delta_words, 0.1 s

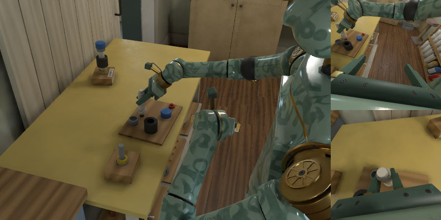R -93 794 1126, -71 70 0, -1 0 100, 27. L 166 634 786, 21 58 79, 97 0 -26, 110. Base. Camera 894, 1 60 80, 100 -2 0

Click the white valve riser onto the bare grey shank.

R right 1 up 33 near 17 ccw 3 close 9 L right 0 B500500500
